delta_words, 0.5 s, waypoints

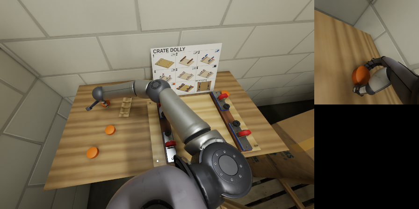R -338 570 381, 0 100 0, -62 0 79, 56, tips 12 5 104, 20 73 105, 5 73 105, -8 34 55. Base. Head -23 57. Camera 592, 0 84 54, 100 0 0

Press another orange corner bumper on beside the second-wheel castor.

R down 3 close 12t500503500i500491500m501496500r500500500 B500500500
